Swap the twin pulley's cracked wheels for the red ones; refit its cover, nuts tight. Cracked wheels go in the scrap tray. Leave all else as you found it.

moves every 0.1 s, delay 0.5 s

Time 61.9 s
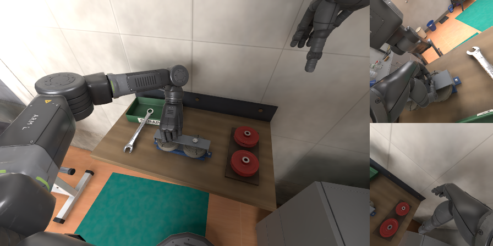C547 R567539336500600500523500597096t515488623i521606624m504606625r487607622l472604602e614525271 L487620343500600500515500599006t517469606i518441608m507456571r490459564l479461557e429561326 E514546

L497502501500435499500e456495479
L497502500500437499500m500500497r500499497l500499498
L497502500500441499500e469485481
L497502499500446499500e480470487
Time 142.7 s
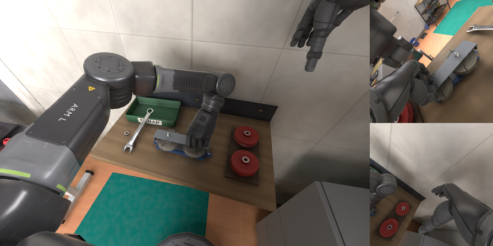C547 R567539336500600500523500597096t515488623i521606624m504606625r487607622l472604602e613524271 L512619336500600500555500584008t518470606i518437608m506456574r490460566l479461560e458551328 E514546

Lt500496497i501507496m500500497r500500497l501500497
Lm500500497l501500497
L498500500500491500500t500495498i501507497m500500497r500500497l501500497
L498500500500469500500m500500497r500500497e498504501
L499501501500448499500m500500497l500500498
L498501501500437499500t501495498m500500497r500500497l500500498e469502503
L498500501500435500500
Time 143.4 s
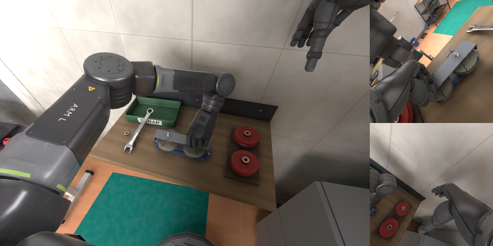C547 R567539336500600500523500597096t515488623i521606624m504606625r487607622l472604602e613524271 L512619336500600500555500584005t518468606i518439608m506456573r490460564l479461558e458551328 E514546

L498500501500435500500m500500497r500499497l500499498e457494497
L498500500500436499500e456490494
L497500500500435499500m500500497l500499498e459480491
L497500500500438499500m500499498r499499499l500499499
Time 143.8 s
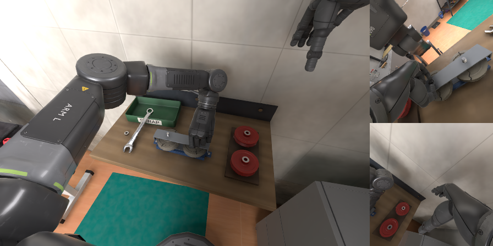C547 R566539336500600500523500597096t515488623i521606624m504606625r487607622l472604602e613524271 L512619336500600501522499598004t517467606i518440608m507456569r490460561l479461555e451552329 E514546

L498500499500447499500e486468492
L498500499500454498500
L498500499500462499500m500499499r500499499l500499499e519449495
L499500499500473499500
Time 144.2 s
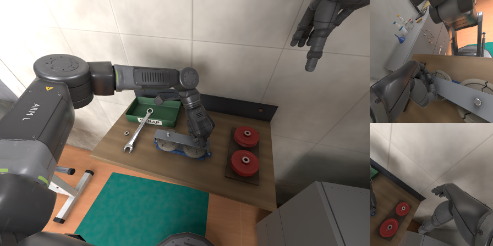C547 R567539336500600500523500597096t515488623i521606624m504606625r487607622l472604602e613524271 L513619337499600501439498579004t517467606i518440608m507456565r490459558l479460553e431551327 E514546

L499500498501485500500
L499500498501491500500
L499500499500492500500
L499501499500492500500
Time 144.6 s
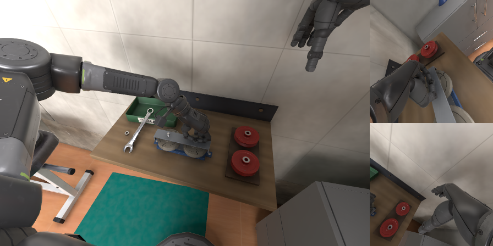C547 R567539336500600500523500597096t515488623i521606624m504606625r487607622l472604602e614524271 L513619337499600500401499517005t517467606i518440608m507455563r490459557l478459552e419540322 E514546

L499500499500492500500
L498500499501493500500e538471495
L498500500501493500500e530480496
L499500499500493500500e522489499
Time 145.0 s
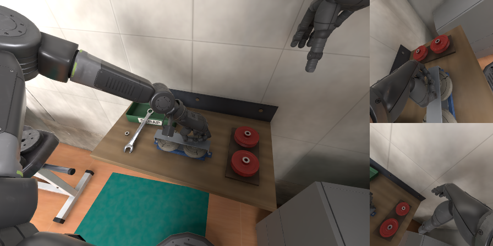C547 R567539336500600500523500597096t515488623i521606624m504606625r487607622l472604602e614525271 L512620337499600500401499489005t517467606i518440608m507455563r490458556l478458551e423528320 E514546

L499501498499493501500
L499500499500492501500
L499500499501492500500
L499500500501492500500
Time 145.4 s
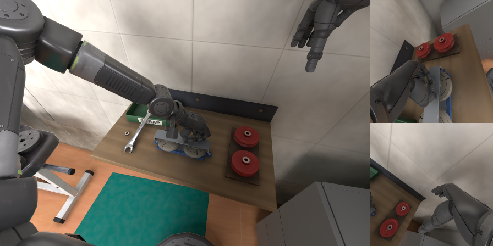C547 R567539336500600500523500597096t515488623i521606624m504606625r487607622l472604602e614525271 L512620337500600500402500478005t517467606i518440608m507455563r490458556l478458551e429520319 E514546

L499500499501492500500
L499500499500492500500
L499501499500485500500
L499501499500470500500e507524510
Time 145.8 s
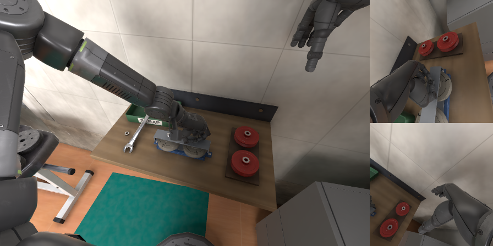C547 R567539336500600500523500597096t515488623i521606624m504606625r487607622l472604602e614524271 L512620337499600499405499468005t517467606i518440608m507455563r490458556l478458551e429519319 E514546

L498500499501456500500
L498500498501444500500e538517515
L499500498501439500500
L499500498501437500500e570507514
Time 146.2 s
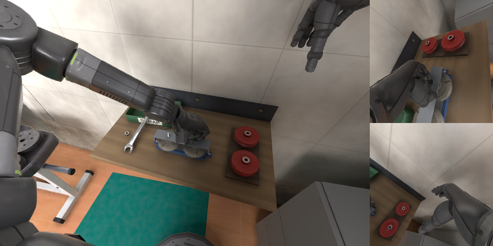C547 R567539336500600500523500597096t515488623i521606624m504606625r487607622l472604602e614524271 L512619337499600500409499458005t517467606i518440608m507455563r490458556l478458551e423526320 E514546

L499500498501436501500
L499500498501435501500e573511507
L500500498501436501500
Re512506489 L500500498500435501500e563512499
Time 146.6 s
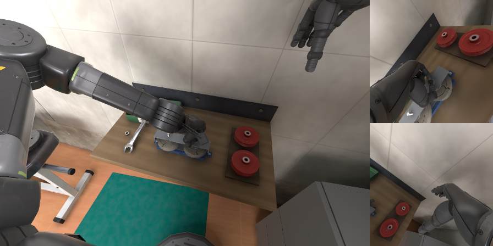C547 R567539336500600500523500597096t515488623i521606624m504606625r487607622l472604602e614524271 L512619337500600499443499418005t517467606i518440608m507455563r490458556l478458551e423535323 E514546

L500500498500438501500
L500500499500452501500
L500500499500469501500e532508496
L499500499500480500500
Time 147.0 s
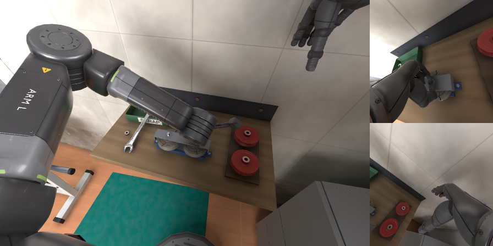C547 R567538336500600500523500597096t515488623i521606624m504606625r487607622l472604602e614524271 L511619337501600499526499403005t517467606i518440608m507455563r490458556l478458551e443539327 E514546

L499500499500483500500e526497495
Re512507489 L499500499500483500500e528489493
L500501498499484501500e539467485
L500500499500484501500e548452476
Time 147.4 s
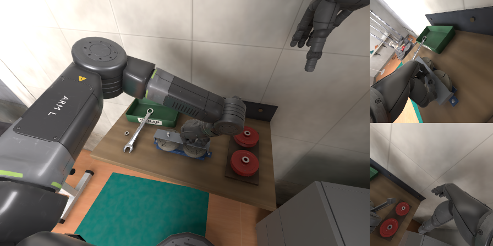C547 R567539336500600500523500597096t515488623i521606624m504606625r487607622l472604602e613524271 L511619336501600500587499451005t517467606i518440608m507455563r490458556l478458551e457544328 E514546

L500500500500485500500e545461476
L499500501501491499500
hold
L498500500500500500500
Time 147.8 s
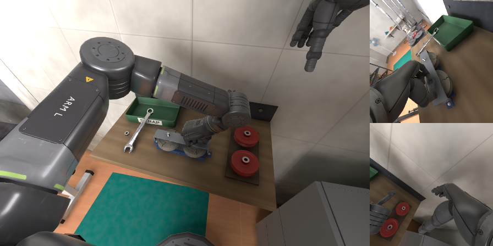C547 R567539336500600500523500597096t515488623i521606624m504606625r487607622l472604602e613524271 L512619336501600500597499476005t517467606i518440608m507455563r490458556l478458551e461543327 E514546

hold
Lt502496498i501506497r500499499
Lt501498499i501503499
L498500500500501500500t500501500i500499500r500501500
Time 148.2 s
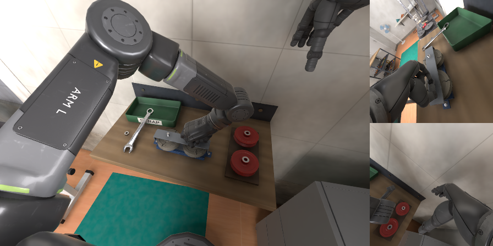C547 R567539336500600500523500597096t515488623i521606624m504606625r487607622l472604602e613524271 L512619336500600500600500494005t518467606i518440608m507455563r490458556l478458551e471528321 E514546

Lr500501501
L498500500500502500500t500502500i500499500
L498499500500506500500t500503500i500498500e509506499
L498499499500511500500t500504500i500496499e505508501
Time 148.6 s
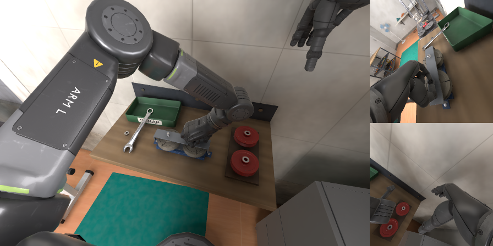C547 R567539336500600500523500597096t515488623i521606624m504606625r487607622l472604602e613524271 L512619336500600500600500495005t518467606i518440608m507455563r490458556l478458551e471528321 E514546

L497499499500527500500t500505500i499493499m500501505r500500503l500502504e499508503
L496499500500545500500t499504500i499495499m500502507r500501504l500501503e488508506
L497498501500559500500m500502507r500501507l501502506e477514510
L497499501500562500500m500500506l501501503e469517511
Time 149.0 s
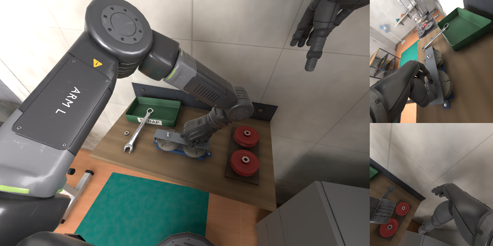C547 R567539336500600500523500597096t515488623i521606624m504606625r487607622l472604602e613524271 L512619336500600500600500493007t518468606i518438608m507455563r490458556l478458551e471528321 E514546

L498501502500562500500m500500505r500500504l500500502e469510507
L498501502501562499500r500500502l500500502
L499500502501563499500r500500502l501501502
L499500501500563499500l501501503e461493496
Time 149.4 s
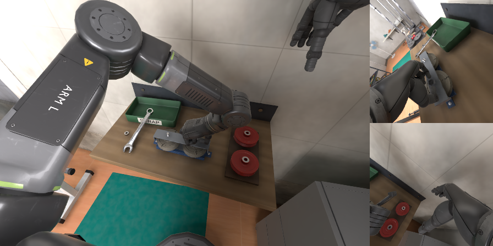C547 R566539336500600500523500597096t515488623i521606624m504606625r487607622l472604602e613524271 L511618336500600499592500460015t518474606i517432607m507456567r490459559l478460553e464529323 E514546

L499501502500563500500e464491493
L499501502500562500500
L499501501500559499500e480488491
L499500501500553499500
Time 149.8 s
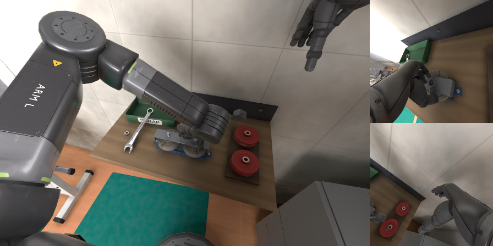C547 R567539336500600500523500597096t515488623i521606624m504606625r487607622l472604602e613524271 L511618336500600499531499405016t517475606i517431607m507457574r490459564l478460557e447533326 E514546

L500500501500546499500e523464492
L500500502500533499500
L499499502500520499500e539469495
L498500501500513500500e531481497
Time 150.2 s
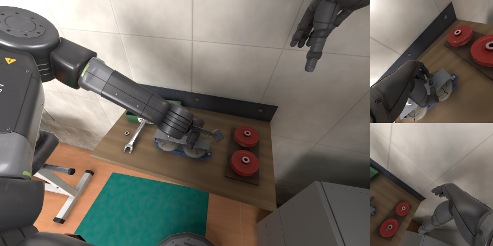C547 R567539336500600500523500597096t515488623i521606624m504606625r487607622l472604602e614524271 L512618337498600499449499414016t517475606i517431607m507457574r490460566l479461560e427531323 E514546

L498499503501511500500e518494501
L498500502501511500500e504508505
L498500501500511499500e492522509
L498501500499511499500
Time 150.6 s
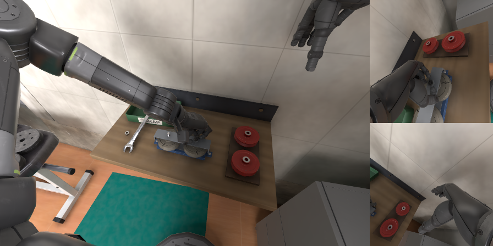C547 R567538336500600500523500597096t515488623i521606624m504606625r487607622l472604602e614524271 L512618337499600500408499461016t517475606i517431607m507457574r490460566l479461560e427520318 E514546

L499500501499511500500
L499500501500512500500
L500500500500512500500
L499500500500512500500
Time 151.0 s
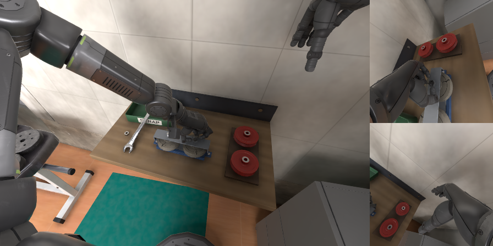C547 R567539336500600500523500597096t515488623i521606624m504606625r487607622l472604602e613524271 L512618337499600501403499476016t517475606i517431607m507457574r490460566l479461560e429518318 E514546

L499501500500520500500
L498501500500531500500e514530511
L499501500500540499500
L500501499500549499500e537527515
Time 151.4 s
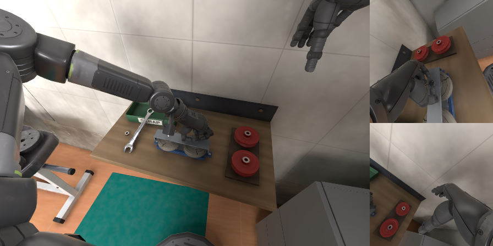C547 R567539336500600500523500597096t515488623i521606624m504606625r487607622l472604602e614524271 L512618337499600500400499491016t517475606i517431607m507457574r490460566l479461560e420531320 E514546

L500502498500557500500
L500501498500562500500e562515515
L499500498500564500500
L498501497500563500500e571501507
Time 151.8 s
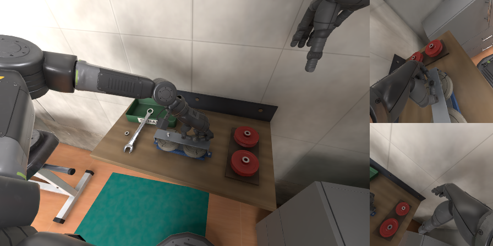C547 R567539336500600500523500597096t515488623i521606624m504606625r487607622l472604602e614524271 L512618337499600500401499517016t517475606i517431607m507457574r490460566l479461560e417542322 E514546

L498503497501563500500
L497504498501563500500e567494498
L497505498501562501500e562494495
L497503500501544501500e545492494
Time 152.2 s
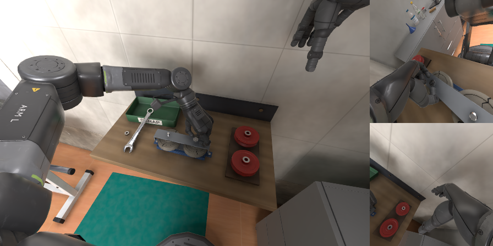C547 R567539336500600500523500597096t515488623i521606624m504606625r487607622l472604602e614524271 L513618337500600500438500579016t517475606i517431607m507457574r490460566l479461560e430552327 E514546

L497502500501522501500
hold
hold
hold
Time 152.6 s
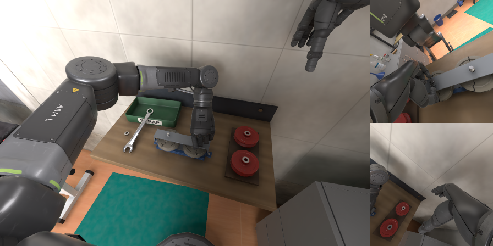C547 R567539336500600500523500597096t515488623i521606624m504606625r487607622l472604602e613524271 L513619336502600499518500598016t517475606i517431607m507457574r490460566l479461560e450553329 E514546

Lt501496500i501504500
Lt501495500
Li501504500
Li500504500
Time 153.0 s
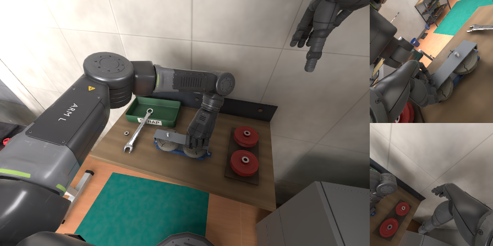C547 R566539336500600500523500597096t515488623i521606624m504606625r487607622l472604602e613524271 L512619336501600499555500584016t517475606i517431607m507457574r490460566l479461560e457551328 E514546

Li500504500
Lt500499500i500504500
Lt500498500i501504500
Lt500497500i500499500
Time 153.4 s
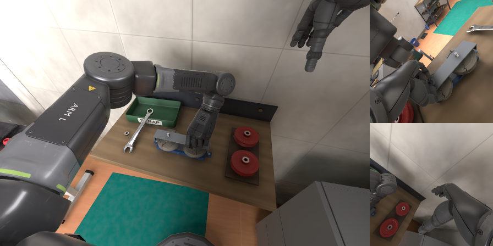C547 R567539336500600500523500597096t515488623i521606624m504606625r487607622l472604602e613524271 L513619336500600500555500584012t517472606i518434607m507457574r490460566l479461560e458551328 E514546

hold
Lt500499499i500502499
Lt500497498i500506498m500500497r500500498l500499498
Lt500495497i501507497r500500497l501500497
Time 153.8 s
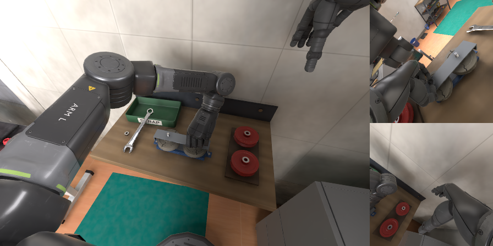C547 R567539336500600500523500597096t515488623i521606624m504606625r487607622l472604602e613524271 L512619336500600500555500584006t518469606i518439608m507457574r490460566l479461560e458551328 E514546

L498501499500491500500m500500497l501500497
L499501500501469500500i501506498m500500497r500500497l501500497
L499500501501448500500t501495498m500500497r500500497e480504502
L498500501500438500500m500500497l500500498
L498500501500435499500m500500497r500500497l500500498e462498501
L498500501500435499500
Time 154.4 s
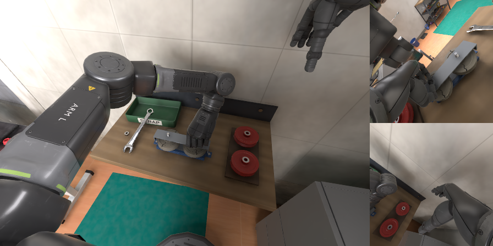C547 R567539336500600500523500597096t515488623i521606624m504606625r487607622l472604602e613524271 L512619336500600500554500584005t517467606i518439607m507457571r490460564l479461557e458551328 E514546

L498500501500435499500m500500497r500499497l500499498e456488494
L498501500500435499500
L498500500500439499500e470472491
L498500499500447499500i501506497m500499498r499499498l500499499
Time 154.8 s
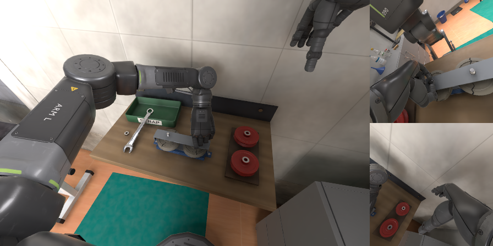C547 R566539336500600500523500597096t515488623i521606624m504606625r487607622l472604602e613524271 L513619336499600501489499599004t518467606i518440608m507456568r490460561l479461555e447552329 E514546

L498500499500454499500
L499500499501462499500e518447494
L499500499501474499500
L499500498500485500500r500499499l500499499
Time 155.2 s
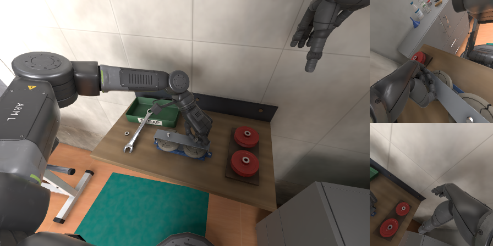C547 R567539336500600500523500597096t515488623i521606624m504606625r487607622l472604602e614524271 L513619337499600501417499556004t518467606i518440608m507456565r491459558l479460552e426550326 E514546

L499500499500491500500
L499500499501492500500
L499501499501492500500
L499500499501493501500
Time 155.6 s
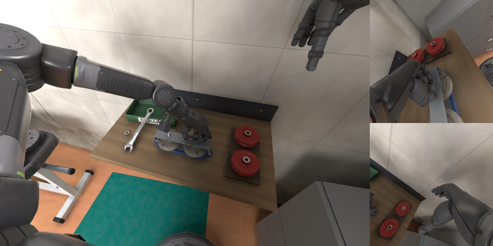C547 R567538335500600500523500597096t515488623i521606624m504606625r487607622l472604602e614524270 L513619337500600500400500499005t518467606i518440608m507455563r490458556l478459551e419536321 E514546

L499500499500493501500e539471495
L498500500501492501500e532478496
L499500499500493501500
L499501498500493501500
